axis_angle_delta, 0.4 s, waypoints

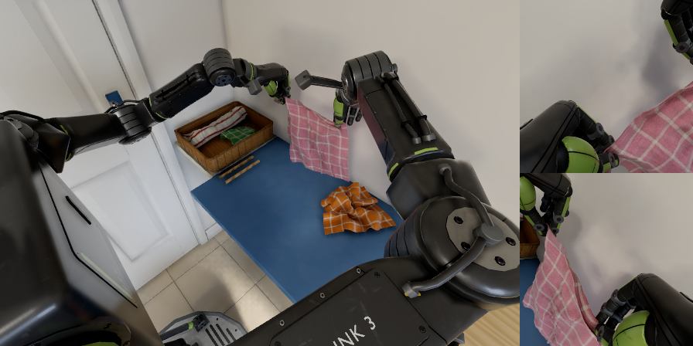R 646 13 293, 11 8 -99, 81 57 14, 0, tips 17 44 121, 21 57 125, 4 54 125, -12 51 121, -28 53 109. L 642 198 286, 41 -5 -91, -90 13 -42, 0, tips 15 -41 125, 23 -52 126, 4 -48 126, -12 -47 122, -28 -49 109. Base. Camera 162 -265 669, 44 54 -72, 75 -66 -4

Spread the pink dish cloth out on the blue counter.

right position: 1.2 0.3 0.0; rotation: 0.06 -1.00 -0.07 0.4; thumb: 0.0 1.2 -0.5; index: -0.1 -1.1 -0.4; middle: 0.0 -0.3 -0.2; ring: 0.0 0.0 0.0; little: 0.0 0.1 0.0
left position: 1.2 0.2 0.1; rotation: -0.27 -0.93 0.26 0.3; thumb: 0.3 -2.4 -1.0; index: -0.3 1.5 -0.6; middle: 0.1 0.8 -0.4; ring: 0.0 0.0 0.0; little: 0.0 0.0 0.0
base: 0.0 0.0 0.0
